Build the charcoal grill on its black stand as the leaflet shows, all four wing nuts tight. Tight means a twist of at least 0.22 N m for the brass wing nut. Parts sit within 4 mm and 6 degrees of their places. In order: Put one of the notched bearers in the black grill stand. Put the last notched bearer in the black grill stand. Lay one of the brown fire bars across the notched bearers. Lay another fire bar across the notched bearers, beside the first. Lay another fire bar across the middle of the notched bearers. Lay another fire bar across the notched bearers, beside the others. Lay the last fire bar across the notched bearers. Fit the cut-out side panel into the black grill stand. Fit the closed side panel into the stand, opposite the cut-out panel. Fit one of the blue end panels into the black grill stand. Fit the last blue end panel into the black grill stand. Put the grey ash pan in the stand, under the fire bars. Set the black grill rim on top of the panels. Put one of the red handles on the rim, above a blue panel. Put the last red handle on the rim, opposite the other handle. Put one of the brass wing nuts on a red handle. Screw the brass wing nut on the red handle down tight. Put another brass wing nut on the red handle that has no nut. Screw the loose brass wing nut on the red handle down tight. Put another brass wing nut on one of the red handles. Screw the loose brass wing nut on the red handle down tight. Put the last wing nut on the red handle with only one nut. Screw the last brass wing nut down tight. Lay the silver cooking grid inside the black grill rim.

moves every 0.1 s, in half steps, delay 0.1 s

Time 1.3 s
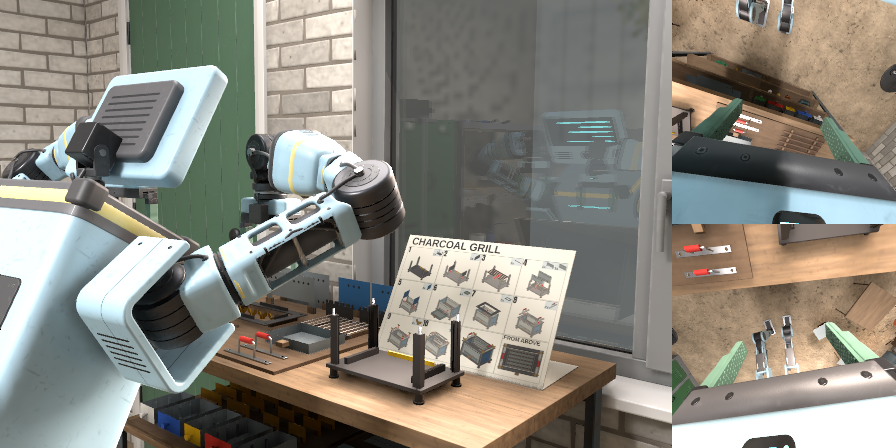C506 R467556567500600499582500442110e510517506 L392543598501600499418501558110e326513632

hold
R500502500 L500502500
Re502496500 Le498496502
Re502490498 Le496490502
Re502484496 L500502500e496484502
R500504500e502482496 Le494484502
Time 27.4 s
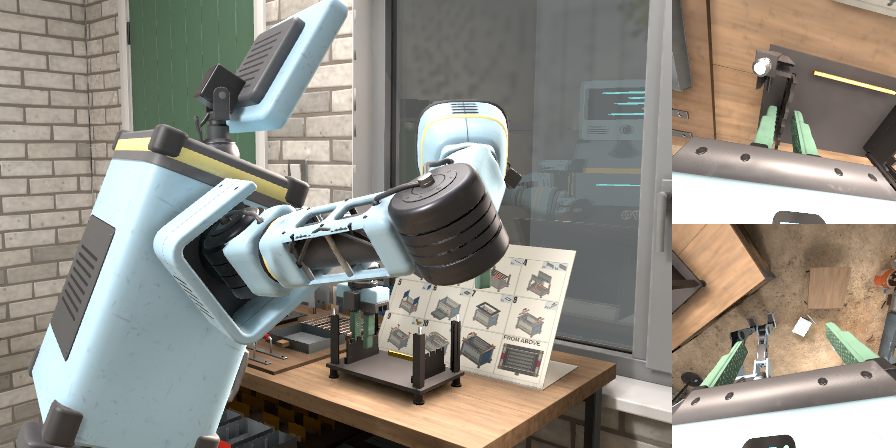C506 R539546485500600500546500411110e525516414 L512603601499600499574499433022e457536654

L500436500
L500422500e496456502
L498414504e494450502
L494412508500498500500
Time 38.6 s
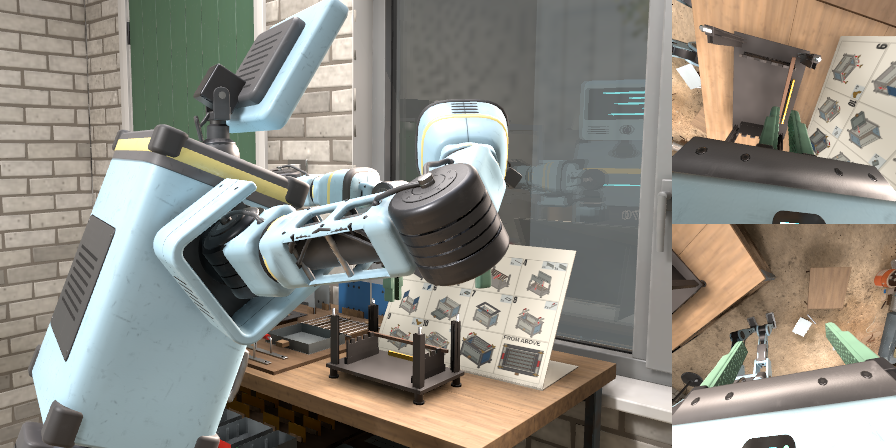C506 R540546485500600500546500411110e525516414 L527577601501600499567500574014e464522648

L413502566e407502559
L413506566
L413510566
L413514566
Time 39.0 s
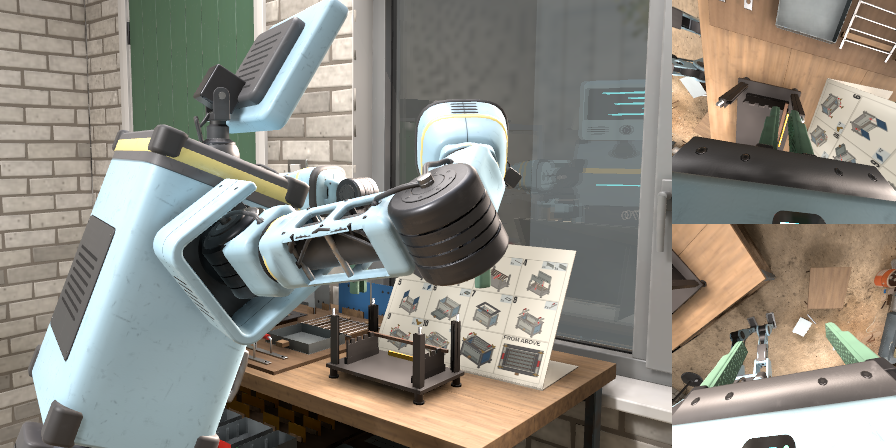C506 R539546485500600500546500411110e525516414 L508577615501600499567500574014e445522661

L415516564498500502500
L415520564
L415520564e391512515
L415520564
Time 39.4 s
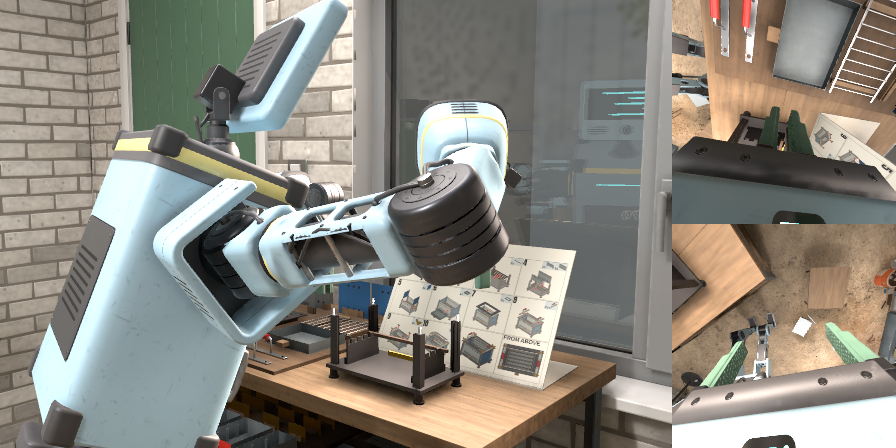C506 R539546485500600500546500411110e525516414 L490580629501600499567500574014e421526668

L415518564
L415520564500502502500
L415520564
L417520564
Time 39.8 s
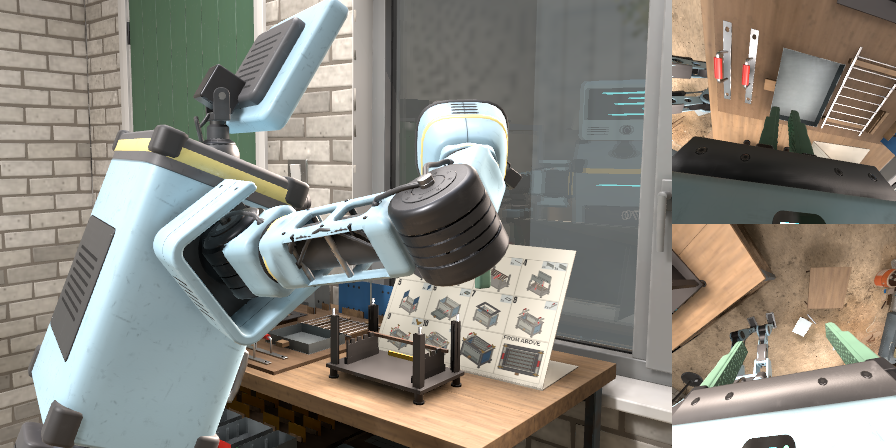C506 R539546485500600500546500411110e525516414 L471585644501600499568500574014e397530668

L417520564
L417520564
L417520564
L417520564
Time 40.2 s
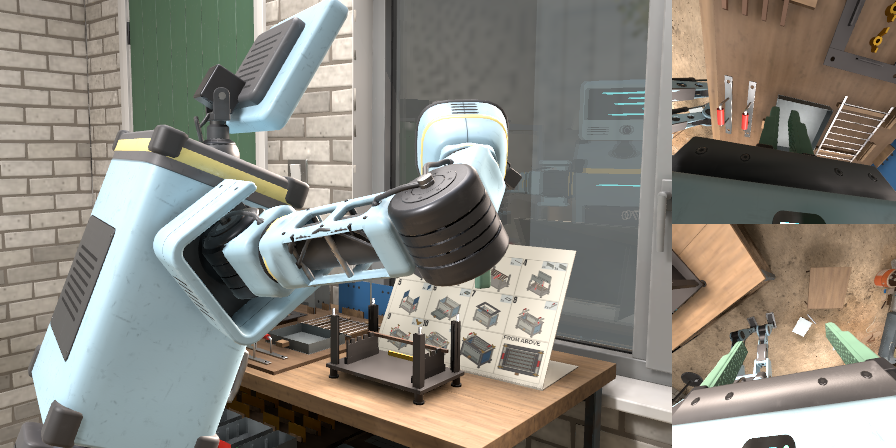C506 R539546485500600500546500411110e525516414 L453589658500600499568500573014e375533661

L417520566e426514456
L415520566
L415520564
L417518564e452502462
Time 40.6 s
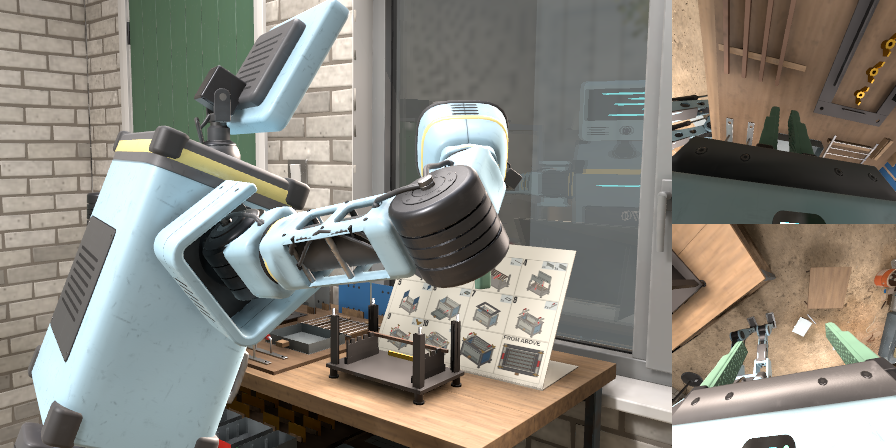C506 R539546485500600500546500411110e525517414 L434593672500600499568501573014e359535651

L417520566e462508466
L417520566e469506470
L417522564e475506475
L427516556502500500500
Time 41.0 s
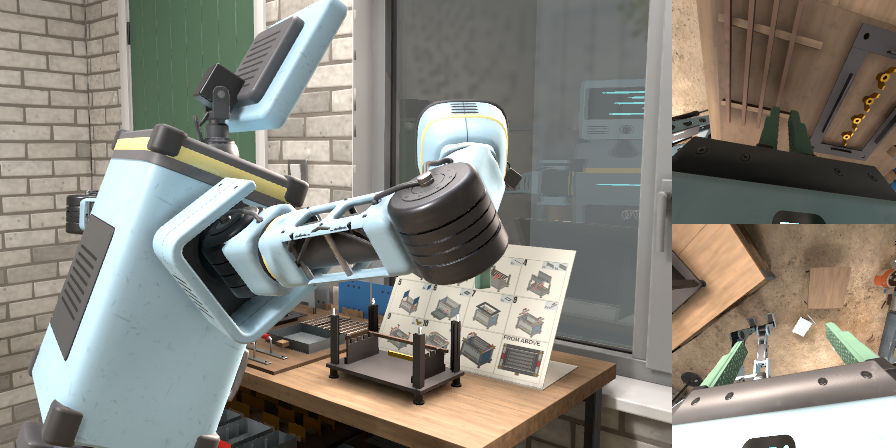C506 R539546485500600500546500411110e525516414 L415598686500600499568501573014e351536644

L444514543
L465508526
L487502511
hold
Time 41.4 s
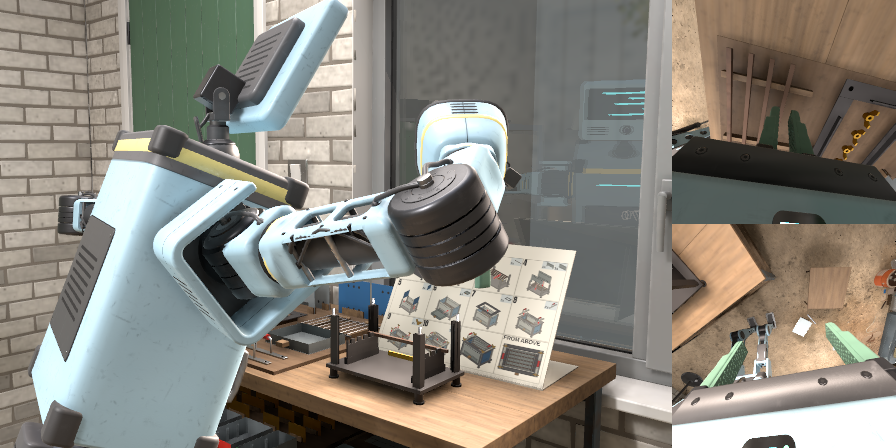C506 R539546485500600500546500411110e525516414 L403600696500600500568500573014e348536641

hold
hold
L511512489500500500508
L521528477
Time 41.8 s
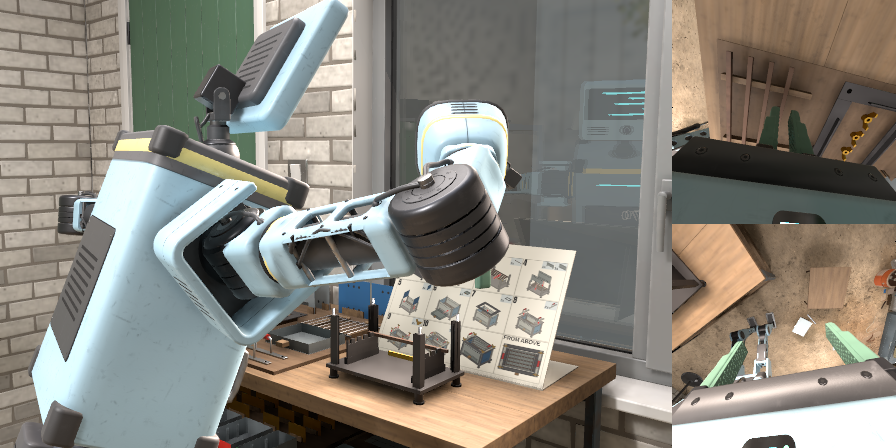C506 R539546485500600500546500411110e525516414 L403600696500600500568500573014e348536641

L525540475
L523546477
L515542485e506504506
L506534494e502508502
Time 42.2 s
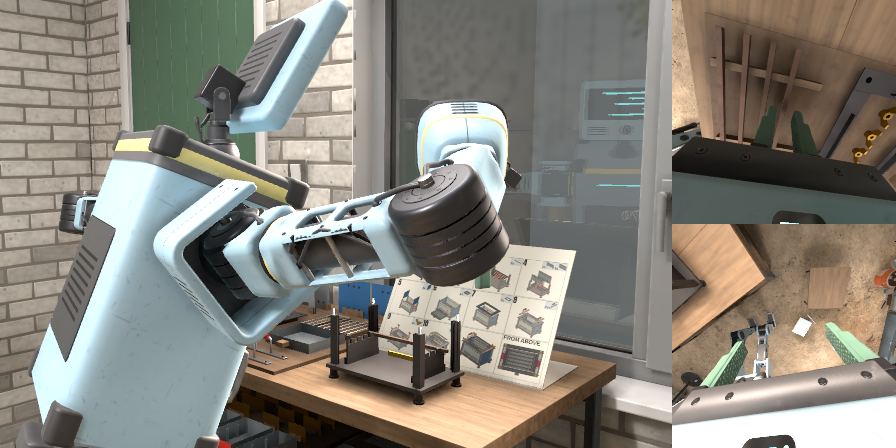C506 R539546485500600500546500411110e525516414 L407608691500600500568500573022e350536643

L500518500
hold
L500500500
hold
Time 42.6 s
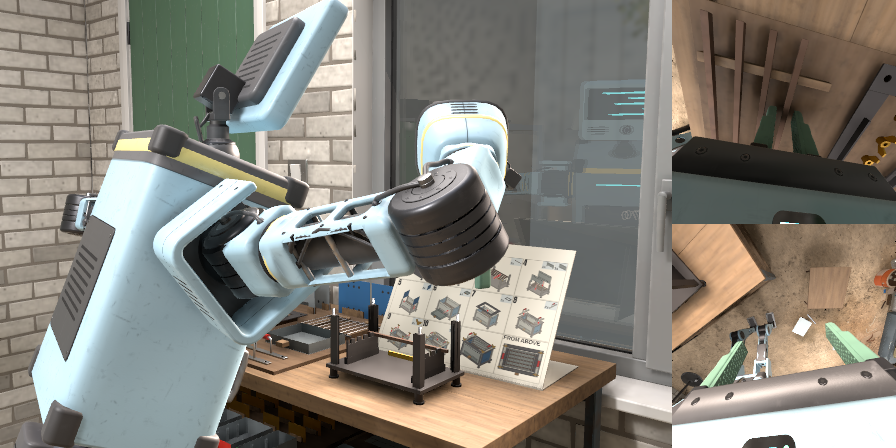C506 R539546485500600500546499411110e525516414 L408613691500600500568500573022e350537643

L500500500500500500478
hold
hold
hold
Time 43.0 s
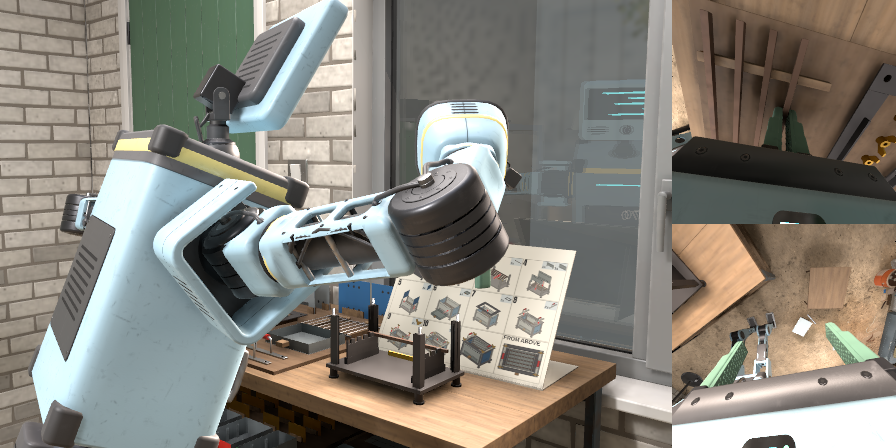C506 R539546485500600500546500411110e525516414 L408613691500600500568500573006e350537643

L502496500
L506474498
L514450491
L541446474
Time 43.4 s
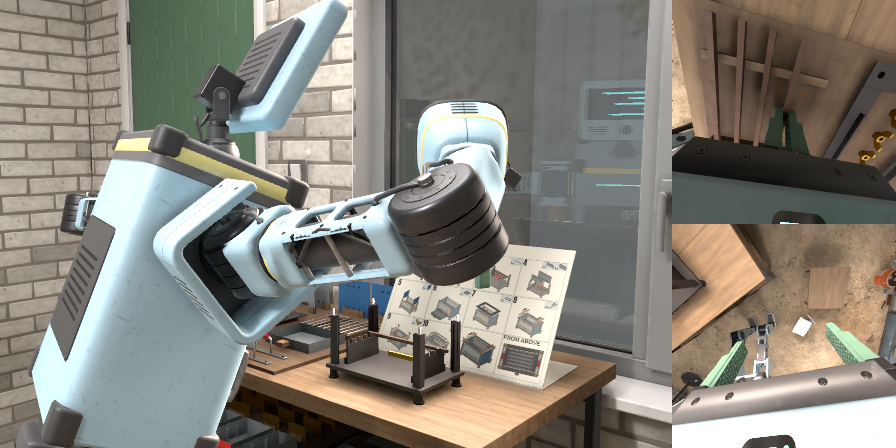C506 R539546485500600500546499411110e525516414 L409609690500600500568500573006e350537643

L570456457
L587464448e531504530
L589468446
L587468446
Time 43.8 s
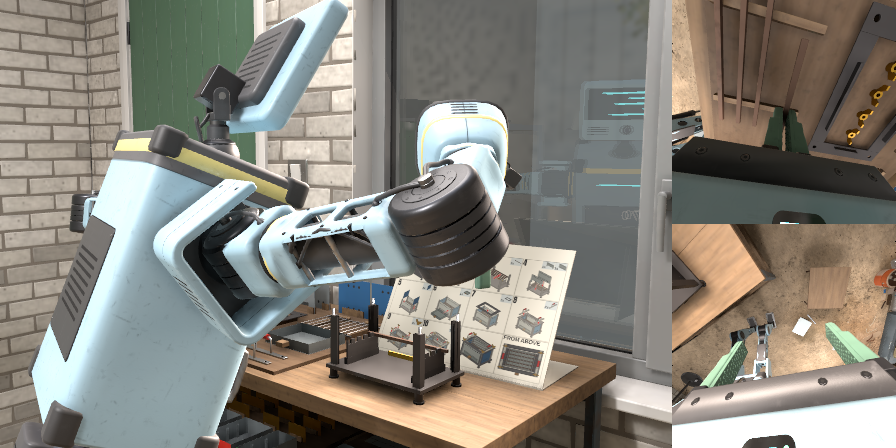C506 R540546485500600500546499411110e525516414 L424600681500600500568500573006e354536647

L587468444
L587468444
L587468444
L587468444
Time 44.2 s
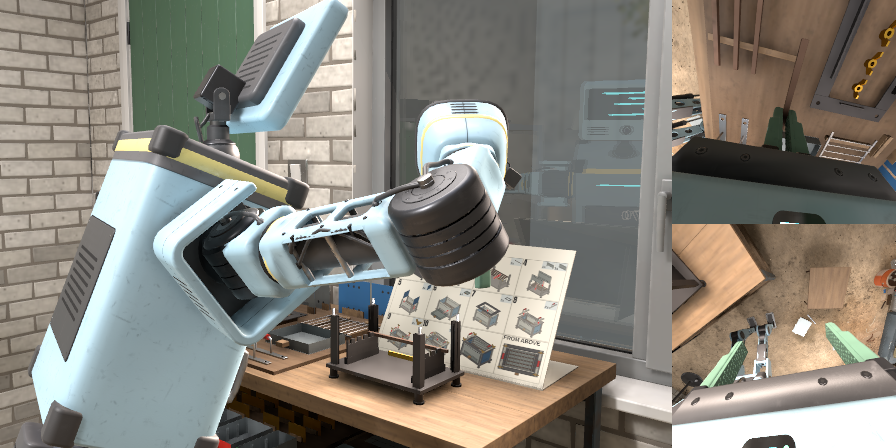C506 R539546485500600500546499411110e525516414 L443593669500600500568500573006e365535655

L585470442
L583470440
L581468440500500500500e591478533
L581468438e595476525
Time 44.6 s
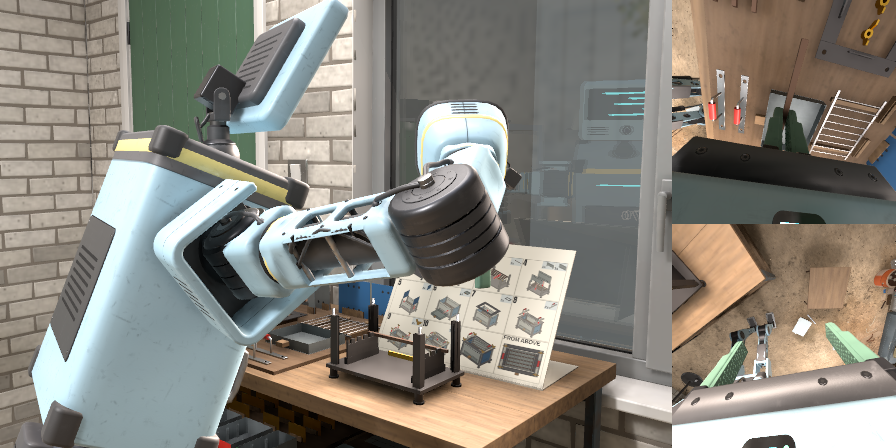C506 R539546485500600500546499411110e525516414 L462587656500600500568500573006e382532664

L581468438e599476519
L579474434
L581472434
L579476434
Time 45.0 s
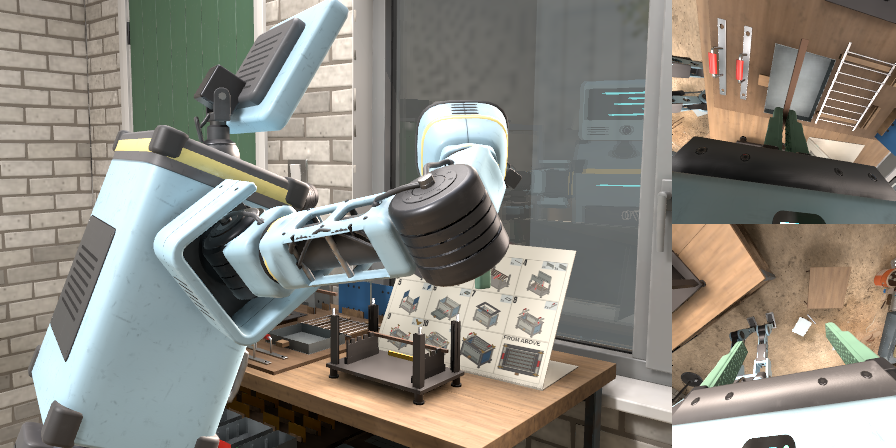C506 R539546485500600500546499411110e525516414 L479580642500600500568500573006e404527668

L578484430500498500500
L578488428e605482483
L578492426500500498500e603482475
L576494424e600486469
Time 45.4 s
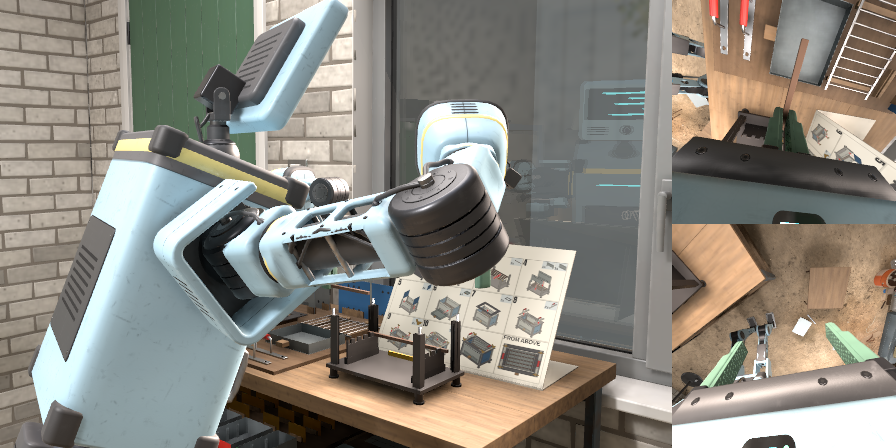C506 R539546485500600500546499411110e525516414 L496577626500600500567501574006e427523667

L574496424e602488459
L574498424e596490455
L576498424502500498500e593492449
L576496424e591494440
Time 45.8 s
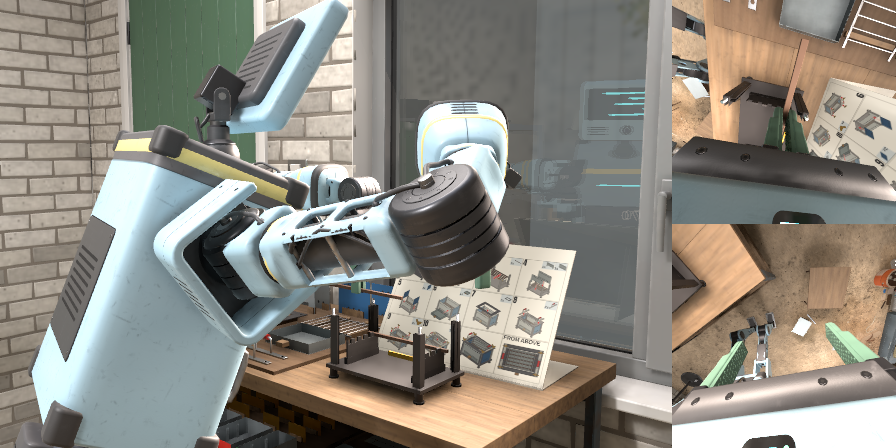C506 R539546485500600500546499411110e525516414 L513576609500600499567501574006e449521658

L574500426e581494438
L561526439
L544552456
L521568479
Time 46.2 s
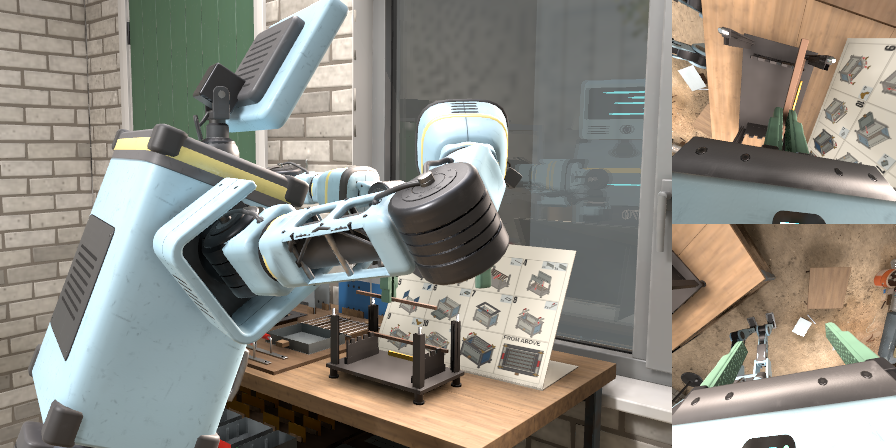C506 R540546485500600500546499411110e525516414 L527580594500600500567500574006e466520646

L506564496
L500558502
L498548500
L498528500
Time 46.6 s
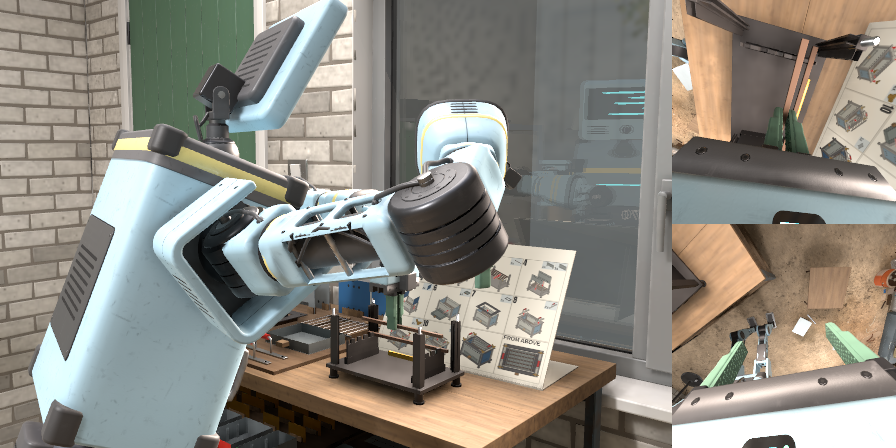C506 R539546485500600500546499411110e525516414 L529593593500600500567500574006e470528643

L500508500
hold
hold
L500504498498500500500
L500510498
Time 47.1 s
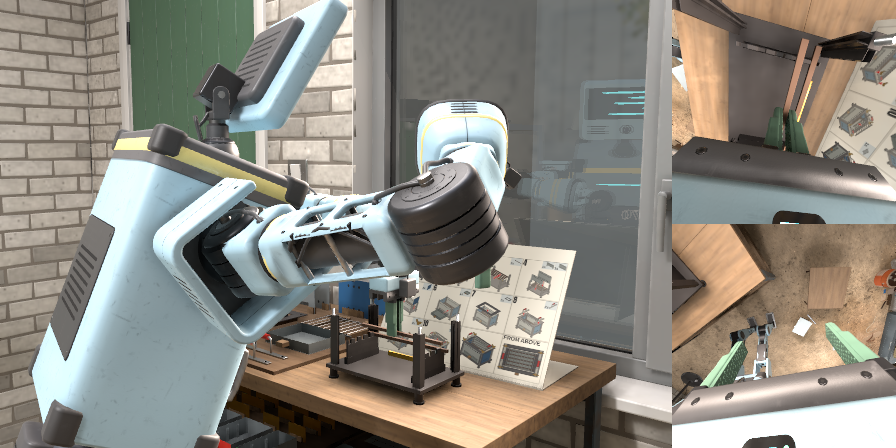C506 R539546485500600500546500411110e525516414 L529595593501600500567500574006e470530643

L500512500498500500500e500500500
L500512500
L500516500
L500520500
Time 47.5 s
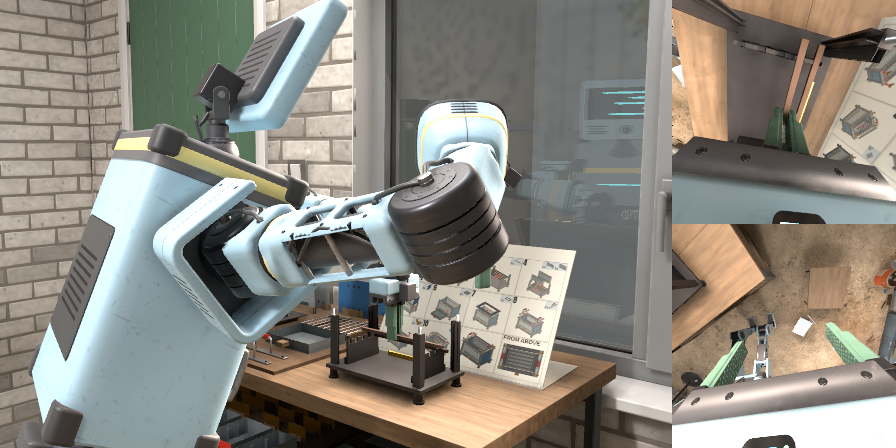C506 R539546485500600500546500411110e525516414 L529597593501600499567501574006e470531643

L500512500
L500504500
hold
hold
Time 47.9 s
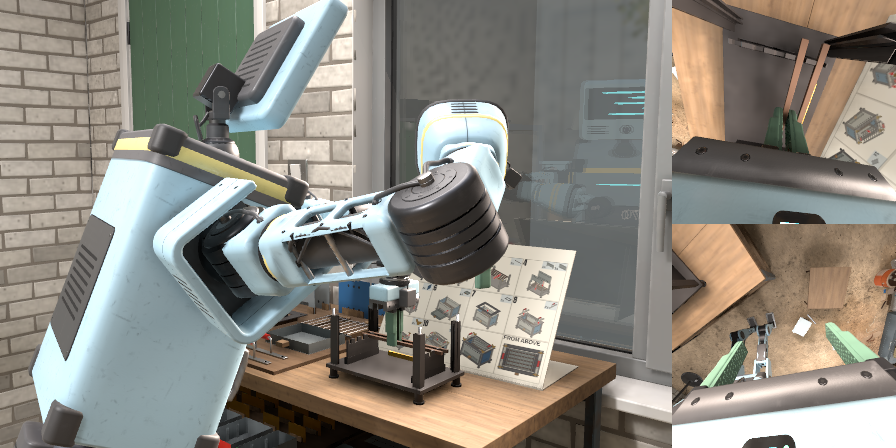C506 R539546485500600500546500411110e525516414 L529600593501600499567501574006e470532643

L500500500500500500510
L500500500500500500508
hold
hold
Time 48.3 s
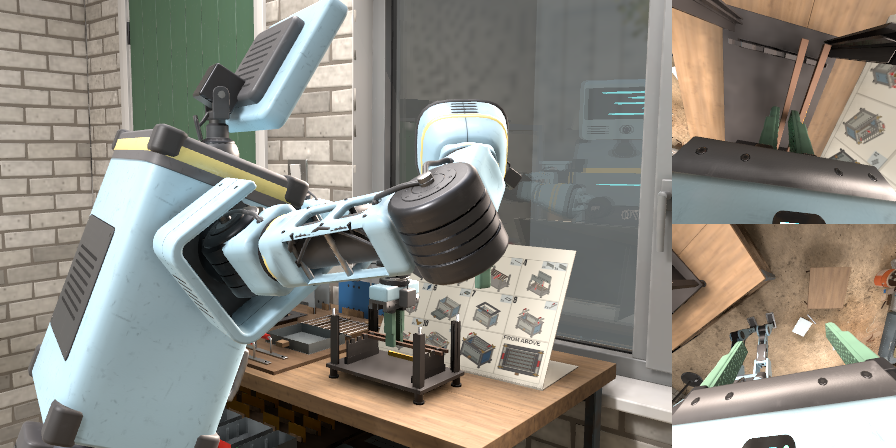C506 R539546485500600500546500411110e525516414 L529600593501600499567501574014e470532643

L500494500
L500472500
L500446500
L500424500
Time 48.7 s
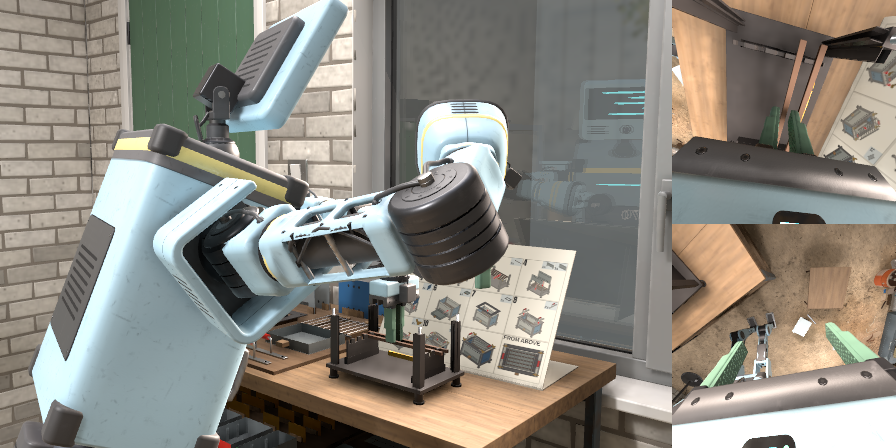C506 R540546485500600500546500411110e525516414 L529596593501600499567501574014e470531643

L498416502e494456504
L483420517e479454515
L464434534
L445460555
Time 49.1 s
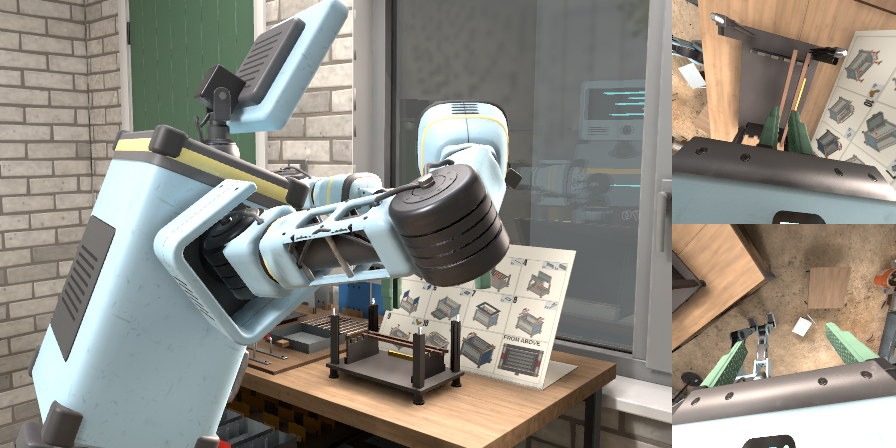C506 R540546485500600500546500411110e525516414 L526579595501600499567500574014e468523645

L428492571
L422502576
L420504576e407502553
L420508574500500502500e404504547
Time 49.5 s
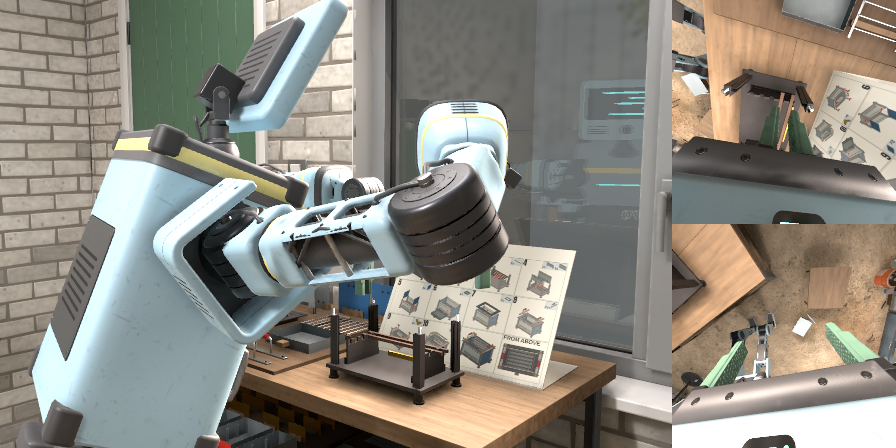C506 R539546485500600500546500411110e525516414 L511576610501600499568500574014e452521657

L420510572e400510541
L418516572e398516533
L418518572e395520527
L418520570e393520519
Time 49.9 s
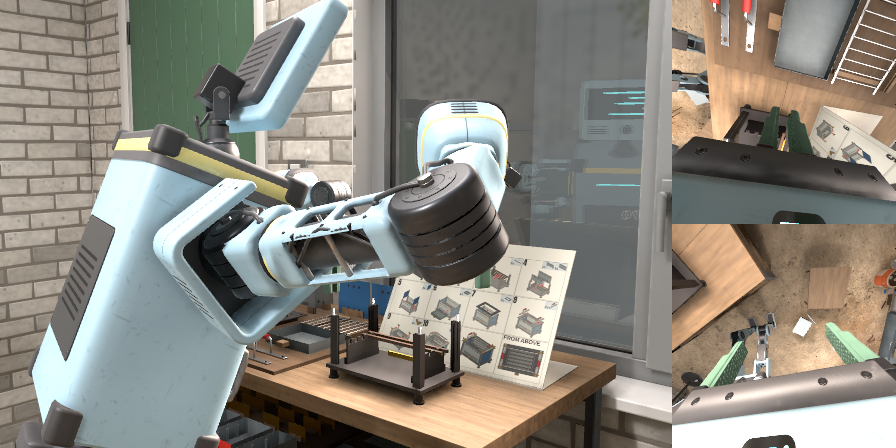C506 R539546485500600500546500411110e525516414 L494579626501600499568500574014e430523666

L419520568e391518511
L419518568
L417520568
L415520566
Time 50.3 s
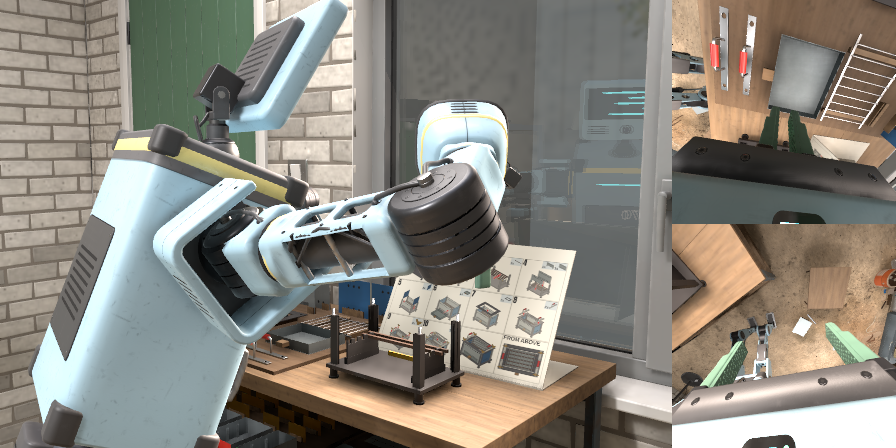C506 R539546485500600500546500411110e525516414 L476583641501600499567500574014e406528668

L415520564
L413520562
L413520560500502500500
L411520560
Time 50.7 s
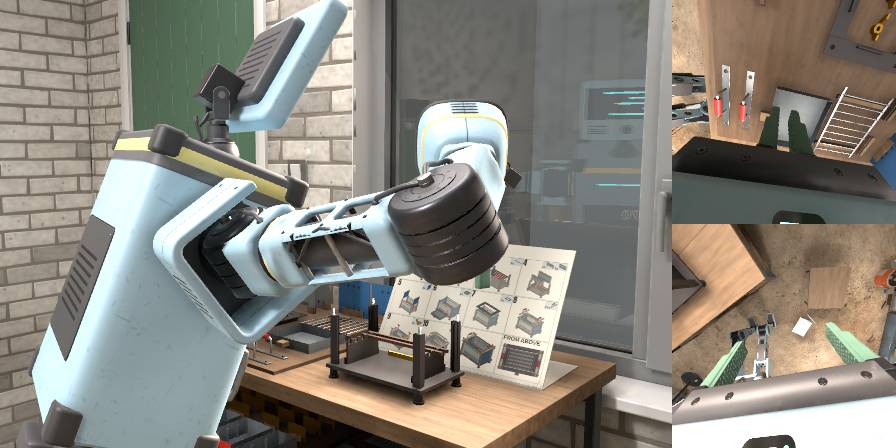C506 R539546485500600500546500411110e525516414 L457588655501600500568500574014e382532664

L411520560e414514458
L411520558e422518454
L409520556e430516450
L407520553e434510449
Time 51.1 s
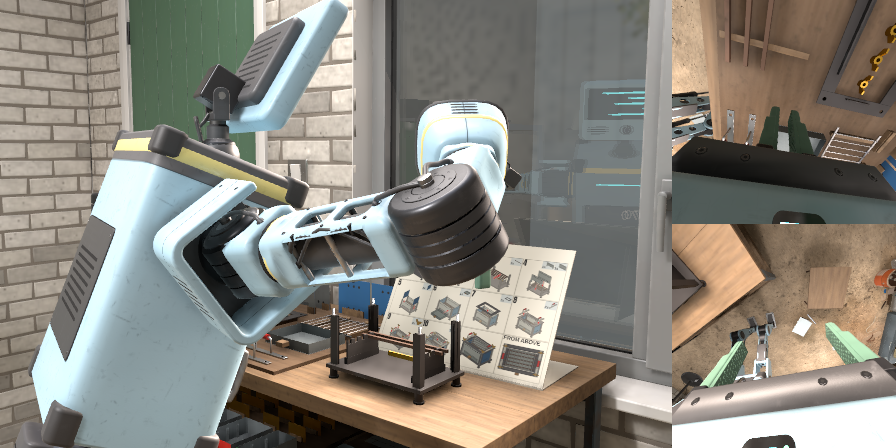C506 R539546485500600500546500411110e525516414 L437592668501600500568500573014e363535654

L407522551e444508451
L407520551e452506454
L407520553e460504458
L407520553e464504460
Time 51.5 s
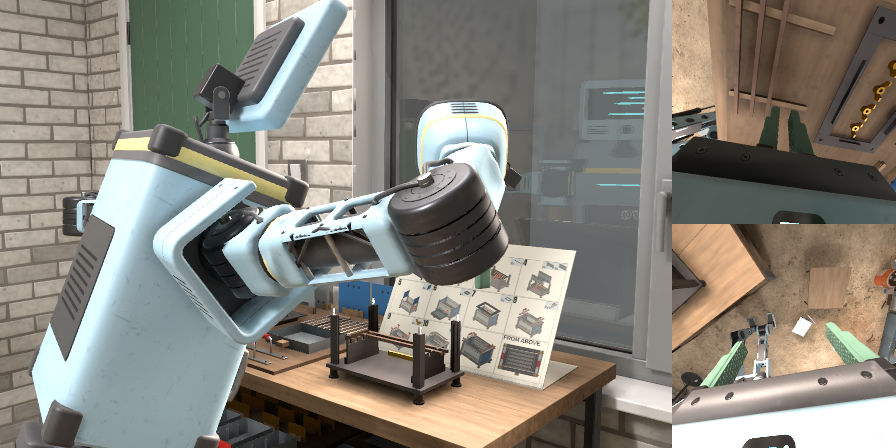C506 R539546485500600500546500411110e525516414 L417596680501600500568500573014e350537643

L411520550e472502467
L428516540e481500477
L451510528e489500485
L475504515e496504494
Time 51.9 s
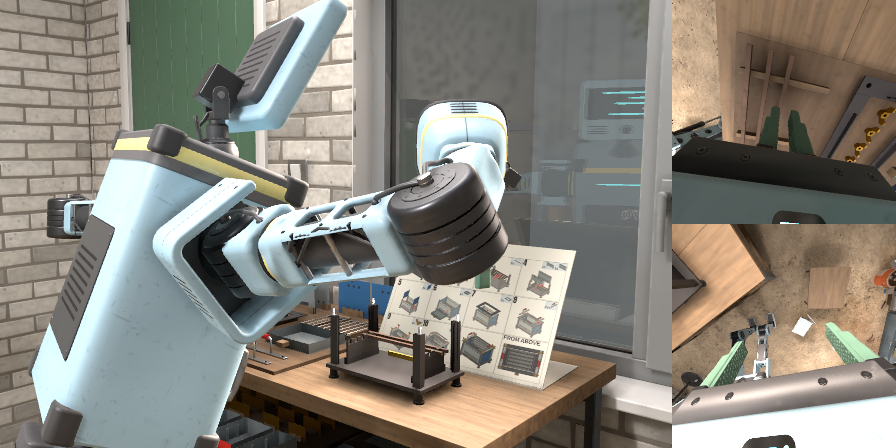C506 R539546485500600500546500411110e525516414 L399600689501600500568500573014e344538636

Le498500498
hold
hold
hold
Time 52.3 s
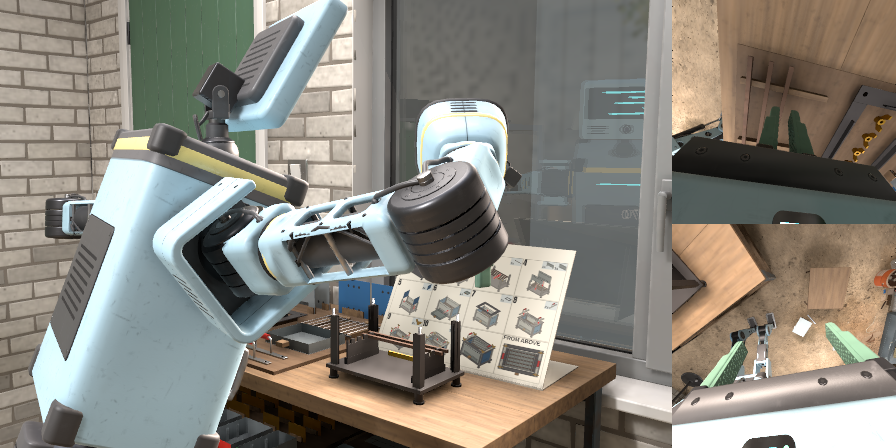C506 R539546485500600500546499411110e525516414 L397600691500600500568500573014e343538635

L500500500
L506506494500500500508
L515518485
L523532477
L525544475
